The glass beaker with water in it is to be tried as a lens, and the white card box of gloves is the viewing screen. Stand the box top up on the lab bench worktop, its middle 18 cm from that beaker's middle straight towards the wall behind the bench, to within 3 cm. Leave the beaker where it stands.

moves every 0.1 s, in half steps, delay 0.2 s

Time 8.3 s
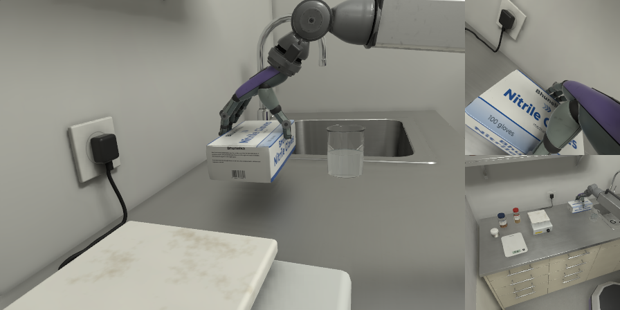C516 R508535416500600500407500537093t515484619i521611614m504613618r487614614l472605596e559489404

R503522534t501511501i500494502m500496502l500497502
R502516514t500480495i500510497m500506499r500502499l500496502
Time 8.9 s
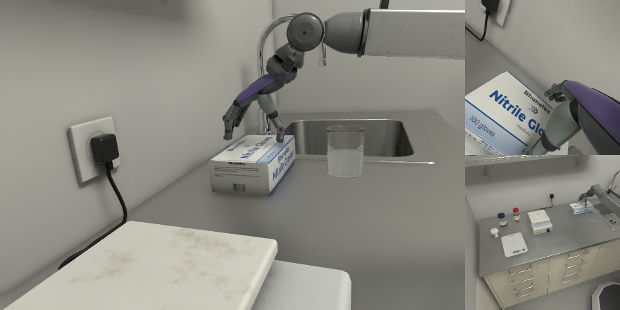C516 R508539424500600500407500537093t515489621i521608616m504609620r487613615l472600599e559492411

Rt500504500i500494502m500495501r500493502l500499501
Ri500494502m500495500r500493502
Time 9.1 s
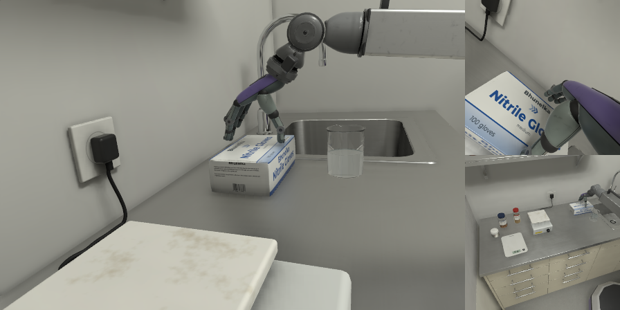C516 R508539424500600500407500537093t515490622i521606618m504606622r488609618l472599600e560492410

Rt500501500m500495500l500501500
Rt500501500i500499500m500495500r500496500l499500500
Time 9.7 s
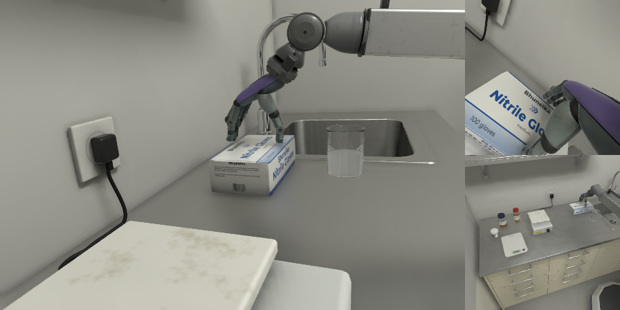C516 R508538424500600500407500537093t515491622i521603619m504603623r488604619l472601599e559491410

R502484499t500489495i500510494m500510494r500512493l500509493
Rt501490496i500509494m500509494r500510494
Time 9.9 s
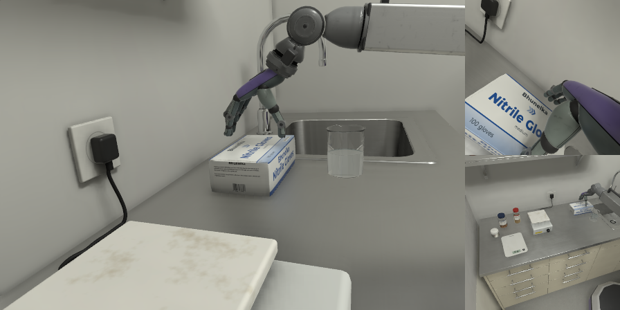C516 R508535424500600500407500537093t515485620i521609616m504611620r488610616l472606596e559488410

Rt500493497r500506496l500505496
Rl499504496
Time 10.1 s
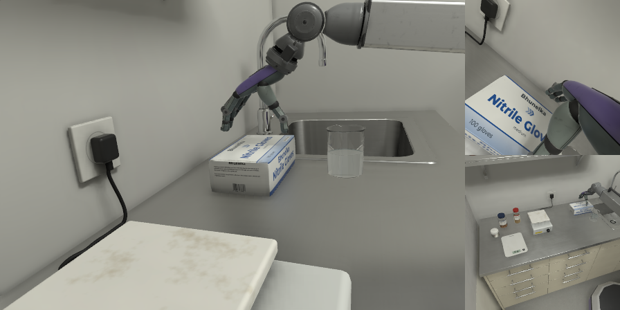C516 R508535424500600500407500537093t515480617i521614613m504615617r488616613l472609593e559488410

hold
hold
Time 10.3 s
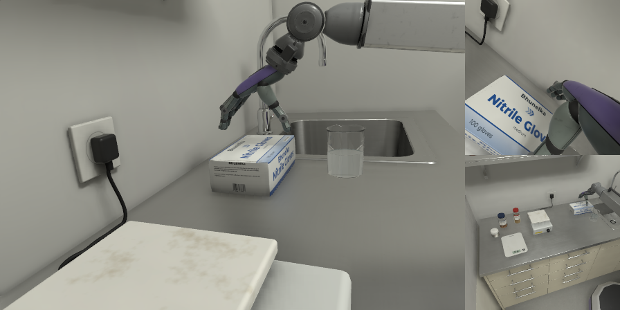C516 R508535424500600500407500537093t515475615i521618610m504620614r487620611l472613590e559488411

R503498497
hold
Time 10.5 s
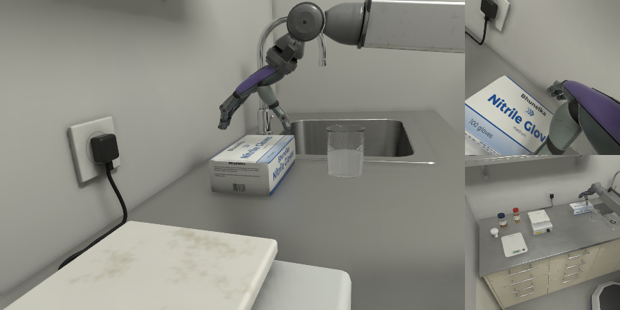C516 R508535424500600500407500537093t515475615i521618610m504620614r487620610l471615588e559488410

hold
hold
R501512483500502500500
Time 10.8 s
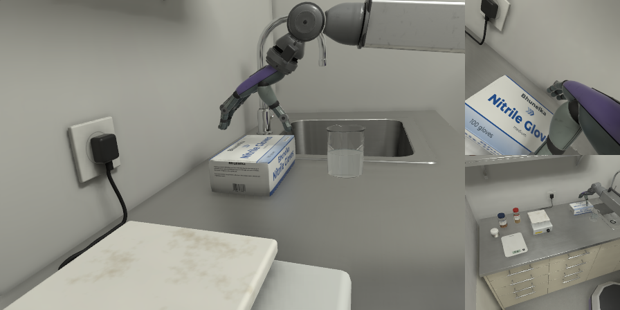C516 R508535424500600500407500537093t515475615i521618610m504620614r487620610l471615588e560488410

R501526470500504500500
R502540469500504500500
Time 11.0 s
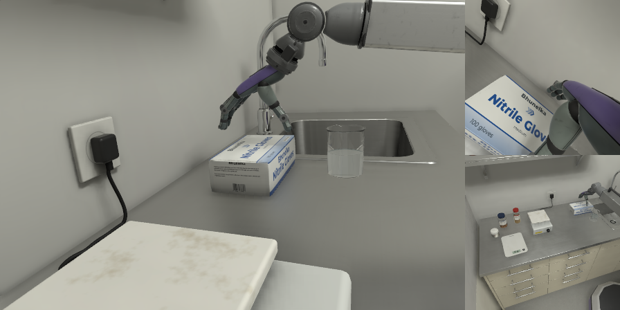C516 R508535423500600500407500537093t515475615i521618610m504620614r487620610l471615588e560489410

R501542480500504500500
R502540490
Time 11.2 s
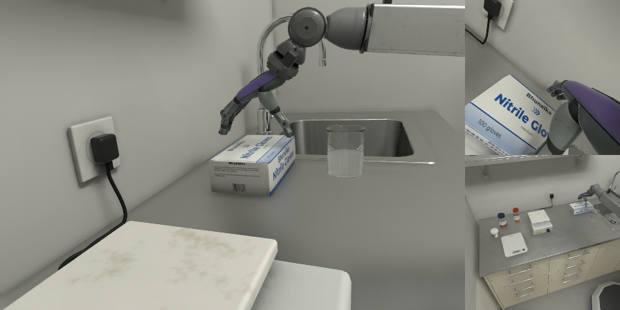C516 R508538421500600500408500539093t515475615i521618610m504620614r487620610l471615588e559490408

R502528496
hold
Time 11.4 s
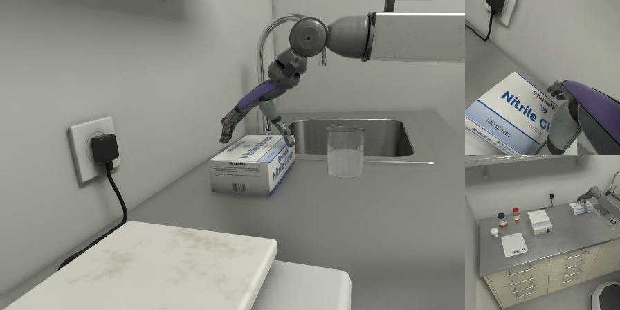C516 R508543419500600500408500540093t515475615i521618610m504620614r487620610l471615588e559496406

hold
R502498499
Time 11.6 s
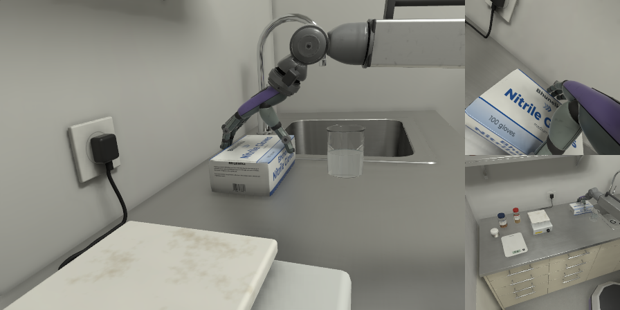C516 R508545419500600500408500540093t515475615i521618610m504620614r487620610l471615588e560497405

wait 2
Rt500504501i500496503m500496503r500496503l501497503
Rt500505502i500494504m500494504r500494504l501496504
Rt500505502i500498502m500494504l501495504
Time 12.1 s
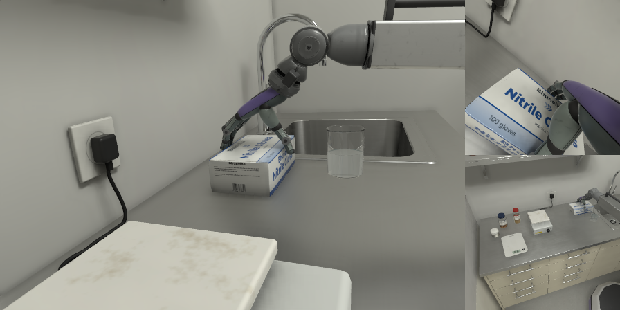C516 R508545419500600500408500540093t515475615i521618610m504619614r487619611l471614588e560497406

Rt500504502i500500499m500494504r500499500l500496504
Rt500500499i500497501m500499500r500499500l500495504
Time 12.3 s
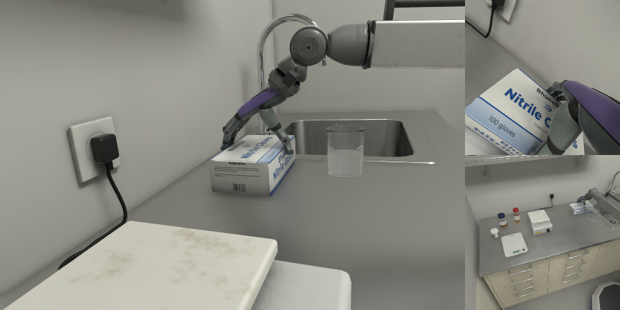C516 R508545419500600500408500540093t515478616i521616612m504615617r487616613l472611591e560497406

Rt500509503i500492503m500497500r500498501l500495504
Rt500518506i500488505m500495500r500498501
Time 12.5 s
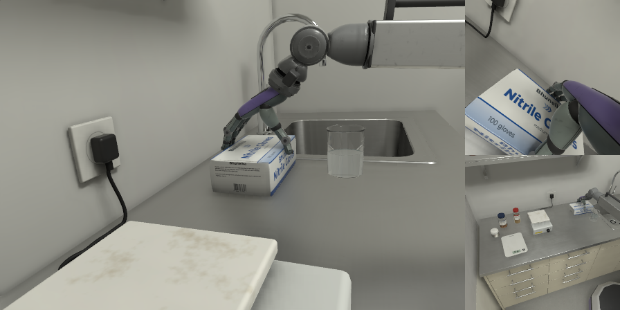C516 R508545419500600500408500540093t515478616i521616612m504615618r487616613l472608594e560497405

Rt501525507i500487505m500493501r500498501
R503498503t501524507m500493502r500497501
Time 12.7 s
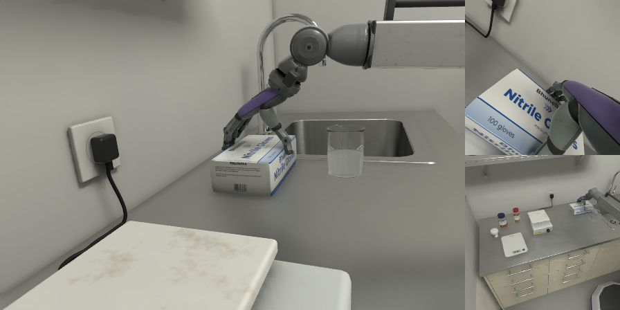C516 R508545419500600500408500540093t515479616i521614613m504614618r487615613l472605596e560497405

R502498511500498500500t501524506i500487505m500492502
R501498520
